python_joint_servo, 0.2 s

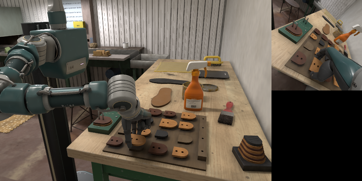R joints 71 57 -71 87 114 -79 -72, 518 -209 941, 0 -1 -100, -13 99 -1, 49, tips 15 15 124, 24 79 125, 6 79 125, -10 40 62, -21 40 56. Torso joints 694. Camera 781 -703 1314, -42 84 -35, 90 44 -3
arm.servo_j([1.233, 0.997, -1.248, 1.522, 1.987, -1.374, -1.260])
arm.gripper.move(0.049)
arm.move_thumb(0.015, 0.015, 0.124)
arm.move_index(0.024, 0.079, 0.125)
arm.move_middle(0.006, 0.079, 0.125)
arm.move_ring(-0.010, 0.040, 0.062)
arm.move_little(-0.021, 0.040, 0.056)
torso.move(0.694)

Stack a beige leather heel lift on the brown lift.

arm.servo_j([1.242, 1.072, -1.223, 1.708, 1.994, -1.358, -1.139])
arm.gripper.move(0.035)
arm.move_thumb(0.016, 0.025, 0.123)
arm.move_index(0.023, 0.073, 0.124)
arm.move_middle(0.006, 0.072, 0.124)
arm.move_ring(-0.010, 0.040, 0.060)
arm.move_little(-0.021, 0.040, 0.054)
